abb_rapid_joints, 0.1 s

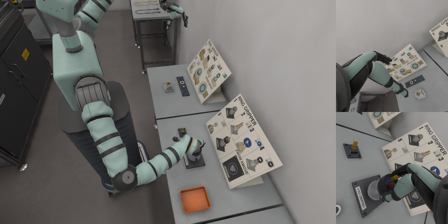R joints 1 66 -16 101 76 -52 14, 405 -418 110, -1 -1 -100, 96 29 -1, 51, tips 13 8 105, 18 71 105, 3 72 105. L joints 122 48 -84 93 121 -98 102, 476 38 545, 0 0 -100, -100 0 0, 81, tips 13 10 103, 18 -89 104, 3 -90 105. Torso joints 416. Base. Camera 88 -750 960, 26 57 -78, 92 -39 2
T_ROB_R: MoveAbsJ [0.5,66.1,-15.9,101.3,75.6,-51.6,14.2], vmax, fine, tool0;
T_ROB_R: g_MoveTo 51.4;
T_ROB_R: Set_thumb [12.9,7.7,104.7];
T_ROB_R: Set_index [18.0,71.4,105.0];
T_ROB_R: Set_middle [3.1,71.9,105.0];
T_ROB_L: MoveAbsJ [122.4,48.3,-83.9,93.1,120.9,-97.5,101.7], vmax, fine, tool0;
T_ROB_L: g_MoveTo 80.6;
T_ROB_L: Set_thumb [12.7,10.3,103.3];
T_ROB_L: Set_index [17.8,-89.0,104.3];
T_ROB_L: Set_middle [3.4,-89.5,105.2];
Set_torso [416.4];
Set_base [0.0,0.0,0.0];

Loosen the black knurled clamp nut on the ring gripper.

T_ROB_R: MoveAbsJ [5.8,66.0,-17.4,90.0,107.5,-59.3,-30.5], vmax, fine, tool0;
T_ROB_R: g_MoveTo 36.4;
T_ROB_R: Set_thumb [13.5,21.9,103.6];
T_ROB_R: Set_index [17.7,61.5,104.5];
T_ROB_R: Set_middle [3.6,64.2,104.2];
T_ROB_L: MoveAbsJ [122.5,48.2,-83.9,93.2,121.0,-97.6,101.8], vmax, fine, tool0;
